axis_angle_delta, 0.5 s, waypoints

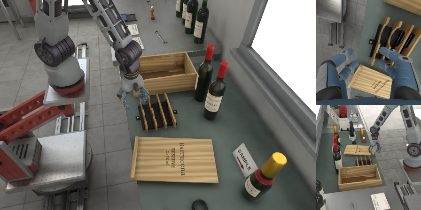R 575 -233 140, 0 1 -100, 96 28 0, 60, tips 18 -43 147, 18 34 147, -18 34 147, -18 -34 147. Base. Camera 537 -917 835, 14 67 -73, 98 -20 1

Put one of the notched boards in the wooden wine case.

position: 3.9 0.1 -6.6; rotation: -0.01 -0.03 -1.00 15.6; gripper: 3.2; thumb: 0.0 1.6 0.0; index: 0.0 -1.1 0.0; middle: 0.0 -1.1 0.0; ring: 0.0 1.1 0.0
base: 0.0 0.0 0.0
